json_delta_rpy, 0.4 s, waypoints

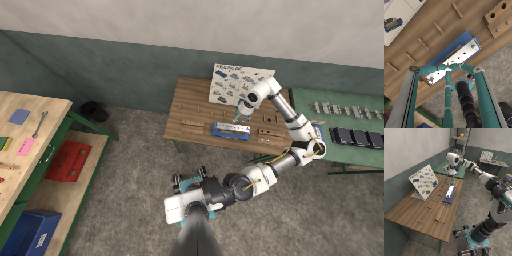R 410 -401 169, 1 0 -100, -100 7 -1, 9, tips 0 -11 199, 9 5 200, -9 6 200. Base. Camera 134 -25 939, 36 -9 -93, -26 -97 -1

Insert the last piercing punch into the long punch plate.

{"arm": {"position": {"x": -30.7, "y": -28.0, "z": -21.8}, "rotation": {"roll": -0.2, "pitch": 0.4, "yaw": 0.0}, "grip": 0.00, "thumb": {"thumb_x": 0.0, "thumb_y": 4.8, "thumb_z": -0.7}, "index": {"index_x": -7.4, "index_y": -3.7, "index_z": -2.8}, "middle": {"middle_x": 7.5, "middle_y": -4.6, "middle_z": -2.8}}, "base": {"forward": 0.0, "left": -0.2, "turn_left": 0.0}}
